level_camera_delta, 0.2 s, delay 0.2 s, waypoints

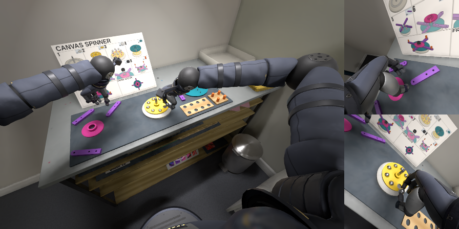R -18 425 445, 0 100 0, -59 0 81, 6, tips 17 32 107, 18 61 108, 6 44 67, -10 42 59, -22 41 53. L -325 405 448, 0 100 0, 96 0 -29, 32, tips 15 -23 125, 24 -70 126, 6 -70 125, -10 -40 66, -21 -39 59. Base. Camera 1357, 0 74 67, 100 0 0

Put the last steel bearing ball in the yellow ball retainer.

R500499498500499500496t500501499i501496498m500499500r501499501l500500500 L501498498500500500501t500501500m500499500r500500500l500500500 B545500499
